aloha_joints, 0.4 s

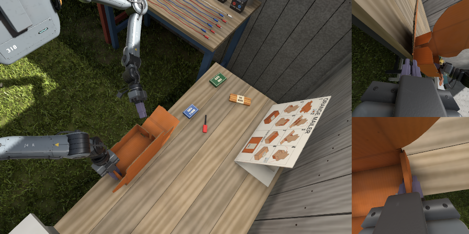R joints 75 25 -92 77 -59 -32 134, 640 -129 26, 46 0 -89, -1 -100 0, 13. L joints 30 57 -76 110 18 -19 111, 527 158 33, 81 -47 -36, -1 -62 79, 7. Torso joints 364. Base. Camera 893 -192 1025, -21 41 -89, 77 63 10
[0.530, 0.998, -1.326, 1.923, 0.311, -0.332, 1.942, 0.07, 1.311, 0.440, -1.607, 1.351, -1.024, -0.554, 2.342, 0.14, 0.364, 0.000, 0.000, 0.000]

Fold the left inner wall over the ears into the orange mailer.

[0.573, 1.127, -1.314, 1.848, 0.174, -0.085, 2.096, 0.08, 1.300, 0.443, -1.617, 1.358, -1.008, -0.564, 2.338, 0.04, 0.364, 0.000, 0.000, 0.000]
